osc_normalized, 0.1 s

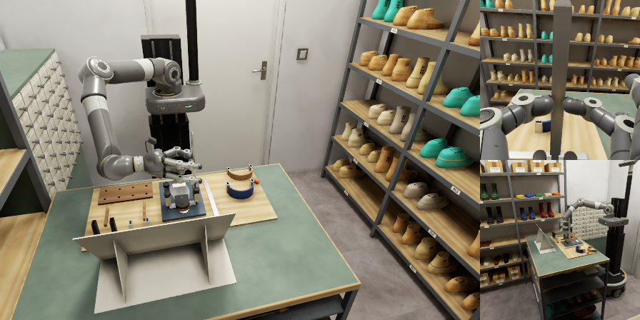R 642 42 236, 0 100 -2, 100 0 0, 10, tips 0 -20 159, 30 95 176, 0 13 161, -30 95 176. Base. Camera 1594 -71 858, -80 25 -55, 27 96 4

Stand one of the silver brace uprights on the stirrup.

[0.001, 0.001, -0.017, 0.000, 0.000, 0.000, 1.00, 0.000, 0.000, 0.000, 0.000, 0.000, 0.000, 0.000, 0.000, 0.000, 0.000, 0.000, 0.000, 0.000, 0.000, 0.000]
